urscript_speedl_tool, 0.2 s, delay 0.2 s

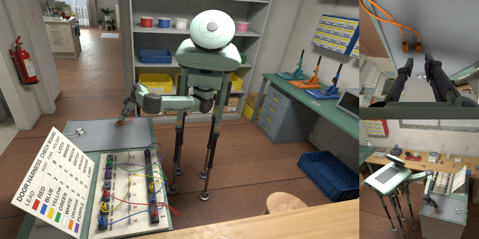R -350 784 1224, -51 84 -19, 35 0 -94, 27. Base. Camera 861, 4 54 84, 100 -7 0

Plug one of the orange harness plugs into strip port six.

speedl(in_tool([0.010, 0.000, 0.015, 0.00, 0.00, 0.00]), a=5)
rq_move(197)
set_base([0.000, 0.000, 0.00])
